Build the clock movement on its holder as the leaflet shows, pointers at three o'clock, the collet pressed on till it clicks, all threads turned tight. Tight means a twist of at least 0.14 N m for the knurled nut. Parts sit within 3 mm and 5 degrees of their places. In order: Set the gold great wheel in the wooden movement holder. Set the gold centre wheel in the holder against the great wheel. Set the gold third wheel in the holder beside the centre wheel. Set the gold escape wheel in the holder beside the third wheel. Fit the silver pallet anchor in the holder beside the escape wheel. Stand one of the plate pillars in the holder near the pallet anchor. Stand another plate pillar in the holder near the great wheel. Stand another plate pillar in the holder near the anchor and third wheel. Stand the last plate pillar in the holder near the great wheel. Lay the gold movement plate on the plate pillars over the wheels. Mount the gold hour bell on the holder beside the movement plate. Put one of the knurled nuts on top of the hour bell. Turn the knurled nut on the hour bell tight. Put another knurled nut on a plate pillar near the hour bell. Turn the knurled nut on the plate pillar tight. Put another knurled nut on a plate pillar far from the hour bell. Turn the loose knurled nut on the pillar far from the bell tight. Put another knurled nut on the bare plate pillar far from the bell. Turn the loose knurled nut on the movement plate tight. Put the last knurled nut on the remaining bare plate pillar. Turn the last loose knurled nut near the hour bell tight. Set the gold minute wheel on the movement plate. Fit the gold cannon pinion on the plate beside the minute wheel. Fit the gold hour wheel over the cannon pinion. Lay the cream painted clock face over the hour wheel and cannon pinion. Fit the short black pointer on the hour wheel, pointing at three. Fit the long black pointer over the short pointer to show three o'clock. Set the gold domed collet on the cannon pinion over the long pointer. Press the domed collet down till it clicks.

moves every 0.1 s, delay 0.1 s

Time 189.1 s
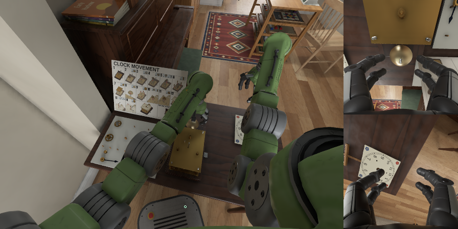C555 R594640379500600500478500598069t518457646i518543647m482543647r482457647e566597310 L526660355503600503403502523065t519540643i518459642m482459643r482541642e482601287

hold
hold
Lt500505502i500495502m500495502r500505502
Lt500516505i500484505m500485505r500515505
Lt500525505i500477505m500477505r500526505
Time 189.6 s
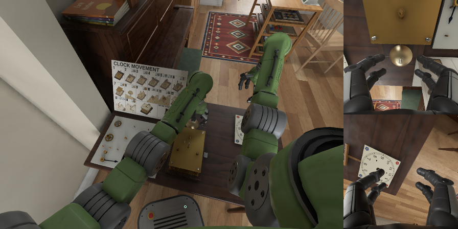C555 R594640379500600500478500598069t518457646i518543647m482543647r482457647e566597310 L526660355503600503403502523068t519542643i518458643m482458643r482542643e482601287

Lt500525502i500476502m500474502r500526502
Li500483499m500482499r500517499
Lt500508499
Lt500503499
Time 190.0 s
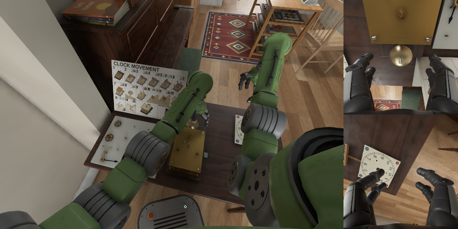C555 R594640379500600500478500598069t518457646i518543647m482543647r482457647e566597310 L526660355503600503403502523126t519572648i518430647m482428647r482572647e482601287

Lt500501499
L499497498t500496500i500503500m500503500r500497500
L499491498t500491500i500509500m500508500r500491500
L499485498t500488500i500512500m500512500r500488500
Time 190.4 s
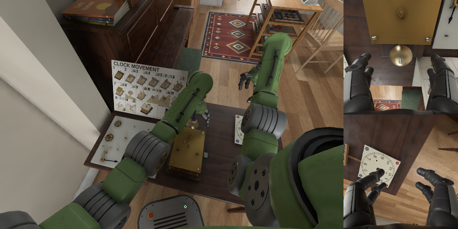C555 R594640379500600500478500598069t518457646i518543647m482543647r482457647e566597310 L526660354503600503403502523126t519573647i518428647m482427647r482573647e482601287

L495486495500498501500t500490500i500511500m500511500r500489500
L491490492499495501500t500493500i500511500m500511500r500489500
L487497487498491501500t500495500i500511500m500511500r500489500
L483501484497489502500t500495500i500511500m500511500r500489500
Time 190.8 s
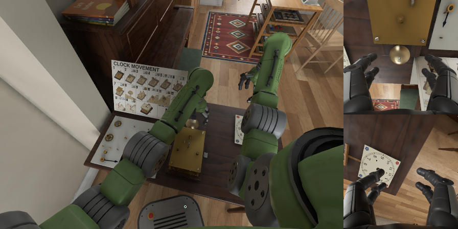C555 R594640379500600500478500598069t518457646i518543647m482543647r482457647e566597310 L524655353502600502402501519101t519559647i518442647m482441647r482558647e481599286

L478500479498486501500t500494500i500511500m500511500r500489500
L475498475499484500500t500492500i500512500m500511500r500489500
L473498473499483500500t500492500i500512500m500511500r500488500
L473497474499483501500t500491500i500512500m500512500r500488500
